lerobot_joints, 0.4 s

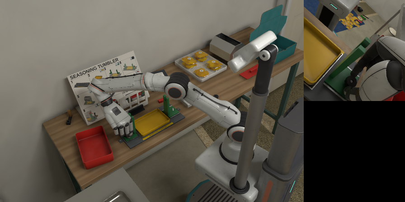R joints -29 51 55 -34 136 158, 545 316 41, 0 -1 -100, -100 0 0, 13, tips 21 43 177, 22 92 178, 9 62 99, -14 58 89, -31 58 80. Torso joints 445. Base. Camera -387 925 1218, 57 -50 -66, -70 -71 -7
{"j1.pos": -28.6, "j2.pos": 50.7, "j3.pos": 55.2, "j4.pos": -33.9, "j5.pos": 136.3, "j6.pos": 157.5, "grip.pos": 10, "thumb_x.pos": 21.2, "thumb_y.pos": 42.7, "thumb_z.pos": 176.5, "index_x.pos": 22.0, "index_y.pos": 91.6, "index_z.pos": 177.8, "middle_x.pos": 9.5, "middle_y.pos": 62.4, "middle_z.pos": 98.6, "ring_x.pos": -13.7, "ring_y.pos": 57.9, "ring_z.pos": 89.0, "little_x.pos": -30.5, "little_y.pos": 58.4, "little_z.pos": 79.6, "t1.pos": 444.6, "forward.pos": 0.0, "left.pos": 0.0, "turn_left.pos": 0.0}

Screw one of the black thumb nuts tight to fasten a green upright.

{"j1.pos": -28.6, "j2.pos": 50.7, "j3.pos": 55.3, "j4.pos": -33.8, "j5.pos": 136.2, "j6.pos": 157.6, "grip.pos": 7, "thumb_x.pos": 2.4, "thumb_y.pos": 47.2, "thumb_z.pos": 176.6, "index_x.pos": 40.2, "index_y.pos": 87.4, "index_z.pos": 177.9, "middle_x.pos": 9.4, "middle_y.pos": 62.4, "middle_z.pos": 97.8, "ring_x.pos": -13.8, "ring_y.pos": 57.9, "ring_z.pos": 88.7, "little_x.pos": -30.8, "little_y.pos": 58.5, "little_z.pos": 78.7, "t1.pos": 444.6, "forward.pos": 0.1, "left.pos": 0.1, "turn_left.pos": 0.0}
